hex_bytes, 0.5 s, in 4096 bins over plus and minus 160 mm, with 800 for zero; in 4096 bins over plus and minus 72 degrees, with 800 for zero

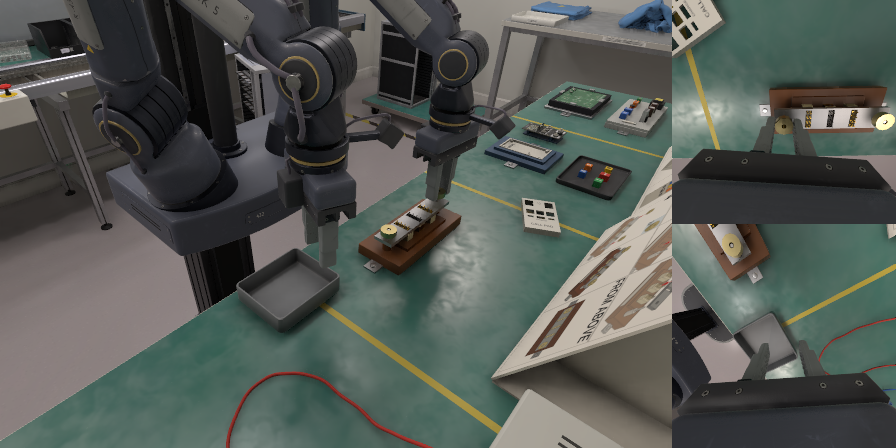R -20 348 432, 0 100 0, 40 0 -92, 42. L 182 394 648, 0 100 0, -76 0 -65, 25. Base. Camera 461, 0 59 81, 100 0 0

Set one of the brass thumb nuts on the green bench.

8008008008008008009E98027E973B7FA7FF845D77800800800
